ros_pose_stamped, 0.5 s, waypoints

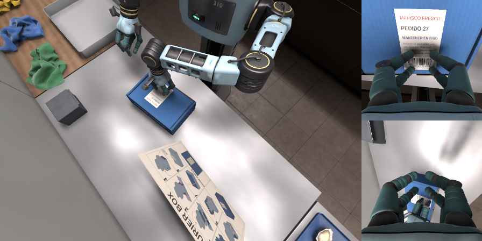R 394 -211 1014, 41 -4 -91, -91 3 -41, 12, tips 19 -14 131, 19 14 131, -19 14 131, -19 -15 131. L 427 -31 918, 1 0 -100, -9 -100 0, 29, tips 18 22 131, 19 -23 131, -19 -23 131, -19 23 131. Base. Camera 680 253 1577, -24 -19 -95, -55 83 -2
right_pose: {position: {x: 0.3941, y: -0.2107, z: 1.0136}, orientation: {x: -0.679, y: 0.703, z: -0.158, w: 0.136}}
right_gripper: {position: 0.0125}
right_thumb: {thumb_x: 0.0185, thumb_y: -0.0142, thumb_z: 0.1306}
right_index: {index_x: 0.0186, index_y: 0.0144, index_z: 0.1313}
right_middle: {middle_x: -0.0186, middle_y: 0.0144, middle_z: 0.1307}
right_ring: {ring_x: -0.0186, ring_y: -0.0147, ring_z: 0.1315}
left_pose: {position: {x: 0.4266, y: -0.0305, z: 0.9178}, orientation: {x: 0.999, y: -0.047, z: 0.004, w: 0.001}}
left_gripper: {position: 0.0290}
left_thumb: {thumb_x: 0.0184, thumb_y: 0.0224, thumb_z: 0.1309}
left_index: {index_x: 0.0186, index_y: -0.0228, index_z: 0.1307}
left_middle: {middle_x: -0.0186, middle_y: -0.0227, middle_z: 0.1309}
left_ring: {ring_x: -0.0186, ring_y: 0.0234, ring_z: 0.1310}
base: {forward: 0.0000, left: 0.0000, turn_left: 0.000}

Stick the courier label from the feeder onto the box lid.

right_pose: {position: {x: 0.3949, y: -0.2109, z: 1.0129}, orientation: {x: -0.680, y: 0.704, z: -0.157, w: 0.136}}
right_gripper: {position: 0.0126}
right_thumb: {thumb_x: 0.0185, thumb_y: -0.0143, thumb_z: 0.1306}
right_index: {index_x: 0.0186, index_y: 0.0150, index_z: 0.1312}
right_middle: {middle_x: -0.0186, middle_y: 0.0150, middle_z: 0.1307}
right_ring: {ring_x: -0.0186, ring_y: -0.0146, ring_z: 0.1315}
left_pose: {position: {x: 0.4283, y: -0.0053, z: 0.9610}, orientation: {x: 0.999, y: -0.047, z: 0.001, w: -0.002}}
left_gripper: {position: 0.0297}
left_thumb: {thumb_x: 0.0185, thumb_y: 0.0236, thumb_z: 0.1309}
left_index: {index_x: 0.0186, index_y: -0.0227, index_z: 0.1313}
left_middle: {middle_x: -0.0186, middle_y: -0.0231, middle_z: 0.1305}
left_ring: {ring_x: -0.0186, ring_y: 0.0236, ring_z: 0.1308}
base: {forward: -0.0001, left: 0.0001, turn_left: 0.000}
